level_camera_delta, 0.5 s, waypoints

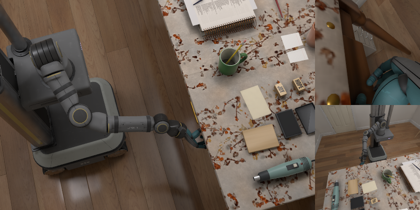R 148 1713 509, 96 7 28, 15 71 -69, 11, tips 16 23 90, 14 56 92, 5 37 62. Camera 2372, -4 94 35, 100 4 0

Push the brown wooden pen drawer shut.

R526500508500500500501t497499501i501500500m500500500
